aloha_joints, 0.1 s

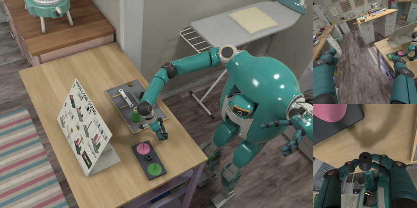R joints 67 44 -52 70 97 -97 155, 473 -173 856, -36 29 -88, -50 -86 -8, 26, tips 0 -21 145, 12 22 146, -12 22 146. L joints 32 87 45 137 -89 87 -64, 355 298 1314, 90 -24 -38, -35 -89 -28, 126, tips 0 75 145, 12 -74 147, -12 -74 147. Torso joints 478. Base. Camera 1137 537 2207, -43 -51 -75, -81 58 7
[0.566, 1.510, 0.781, 2.398, -1.553, 1.516, -1.117, 1.00, 0.000, 0.075, 0.145, 0.012, -0.074, 0.147, -0.012, -0.074, 0.147, 1.168, 0.771, -0.915, 1.227, 1.689, -1.685, 2.710, 0.21, 0.000, -0.021, 0.145, 0.012, 0.022, 0.146, -0.012, 0.022, 0.146, 0.478, 0.000, 0.000, 0.000]

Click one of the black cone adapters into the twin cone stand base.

[0.566, 1.511, 0.781, 2.398, -1.553, 1.516, -1.117, 1.00, 0.000, 0.075, 0.145, 0.012, -0.074, 0.147, -0.012, -0.074, 0.147, 1.168, 0.819, -0.915, 1.361, 1.606, -1.621, 2.721, 0.09, 0.000, -0.008, 0.140, 0.012, 0.013, 0.144, -0.012, 0.009, 0.142, 0.478, 0.000, 0.000, 0.000]
